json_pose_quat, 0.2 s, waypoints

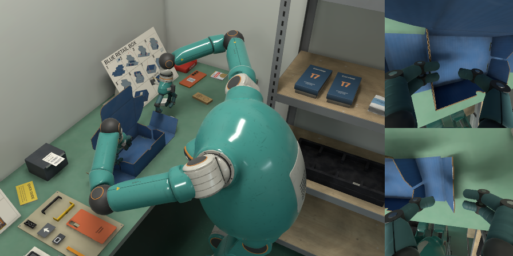R 424 -339 99, 3 18 -98, -19 -96 -18, 48, tips 0 -33 130, 12 32 131, -12 32 130. L 486 -35 71, 10 -39 -92, -25 -90 35, 32, tips 0 25 130, 12 -24 131, -12 -24 131. Base. Camera -188 1023 1201, 26 -73 -63, -95 -33 -1
{"right": {"position": [0.424, -0.339, 0.099], "rotation": [0.090, -0.991, 0.097, -0.008], "gripper": 0.048, "thumb": [0.000, -0.033, 0.130], "index": [0.012, 0.032, 0.131], "middle": [-0.012, 0.032, 0.130]}, "left": {"position": [0.486, -0.035, 0.071], "rotation": [0.190, 0.972, -0.116, 0.075], "gripper": 0.032, "thumb": [0.000, 0.025, 0.130], "index": [0.012, -0.024, 0.131], "middle": [-0.012, -0.024, 0.131]}, "base": [0.000, 0.000, 0.000]}

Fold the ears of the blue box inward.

{"right": {"position": [0.426, -0.331, 0.079], "rotation": [0.090, -0.991, 0.102, -0.005], "thumb": [0.000, -0.033, 0.129]}, "left": {"position": [0.485, -0.033, 0.057], "rotation": [0.196, 0.972, -0.111, 0.065], "gripper": 0.042, "thumb": [0.000, 0.026, 0.130], "index": [0.012, -0.040, 0.137], "middle": [-0.012, -0.028, 0.133]}}
